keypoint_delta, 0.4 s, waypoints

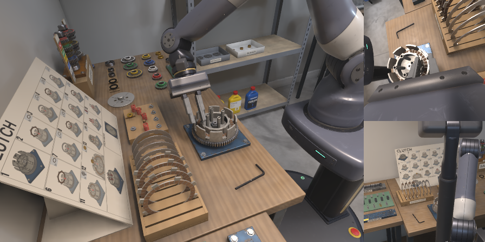R 13 375 475, 20 76 -62, -95 0 -31, 22. Base. Camera 1344, -5 63 78, 100 8 0

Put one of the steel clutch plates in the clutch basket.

R457471489512494498502497495 B500500500
